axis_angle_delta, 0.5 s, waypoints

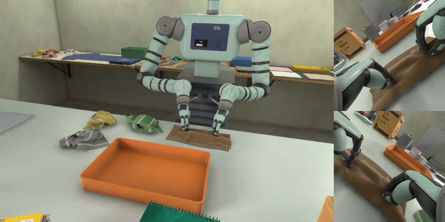R 379 -40 28, 6 21 -98, 100 0 7, 1, tips 14 35 102, 17 47 104, 3 51 105. L 378 79 26, 6 -21 -98, -100 0 -7, 0, tips 9 -44 102, 17 -38 104, 4 -51 104. Base. Camera 1283 77 470, -90 -22 -37, -25 97 3

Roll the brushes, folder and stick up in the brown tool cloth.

right position: 0.0 -0.1 -0.2; rotation: -0.24 0.90 -0.38 0.2; gripper: 0.0; thumb: 0.1 1.3 -0.6; index: 0.0 -1.0 -0.4; middle: 0.1 -0.8 -0.3
left position: 0.0 -0.1 -0.1; thumb: 0.4 -0.3 -0.1; index: 0.0 0.4 -0.2; middle: 0.0 0.1 0.0
base: 0.0 0.0 0.0
